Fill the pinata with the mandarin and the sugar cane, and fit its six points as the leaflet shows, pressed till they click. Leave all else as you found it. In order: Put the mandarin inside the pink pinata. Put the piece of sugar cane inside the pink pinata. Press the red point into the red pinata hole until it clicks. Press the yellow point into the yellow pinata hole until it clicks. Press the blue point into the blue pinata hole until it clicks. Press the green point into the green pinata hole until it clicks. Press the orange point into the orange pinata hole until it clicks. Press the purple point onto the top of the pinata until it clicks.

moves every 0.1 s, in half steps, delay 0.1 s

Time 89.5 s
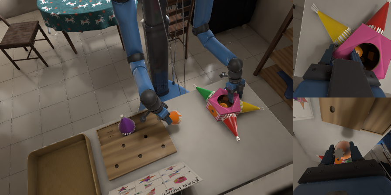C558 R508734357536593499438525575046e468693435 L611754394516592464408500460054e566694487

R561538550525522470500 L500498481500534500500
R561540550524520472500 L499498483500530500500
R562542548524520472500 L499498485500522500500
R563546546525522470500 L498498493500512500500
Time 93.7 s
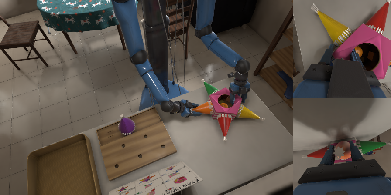C558 R557764384584554512486500599047e472693437 L612754389506592461401501488054e569694481

R494500500
hold
hold
hold
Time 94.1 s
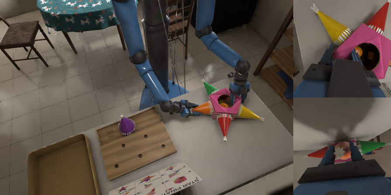C558 R557764384584554511486500599046e472693437 L612754388506592461401501488054e569694481

R497500501500500500534 L502498501501500498516
hold
hold
hold
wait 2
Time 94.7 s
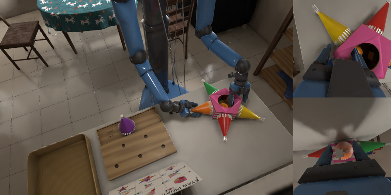C558 R556764384584554511487500599071e471693438 L612754388506592461401502488070e569694481

hold
hold
R498494499 L498496499
R486474497497498503500 L497476501
R472450495493496508500 L499452502
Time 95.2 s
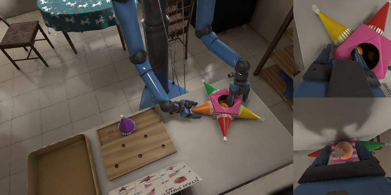C558 R556764384584554511486500599080e471693438 L612753388506592461401502488070e569694481

R451430494486492516500 L503432509499498497500
R432418490477486524500 L506424521497494495500
R418416487473484529500 L511432542499490491500
R406420484472482533500 L519448563498486487500
